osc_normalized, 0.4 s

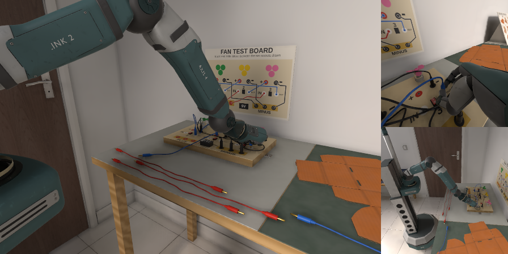R 681 -375 43, 69 16 -71, 23 -97 1, 0, tips 19 35 107, 19 56 109, 7 45 63. Base. Camera -124 -415 364, 90 30 -31, 31 -95 -3

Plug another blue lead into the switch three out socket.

[0.003, -0.003, -0.006, 0.000, 0.000, 0.000, 0.99, 0.000, 0.000, 0.000, 0.000, 0.000, 0.000, 0.000, 0.000, 0.000, 0.000, 0.000, 0.000]
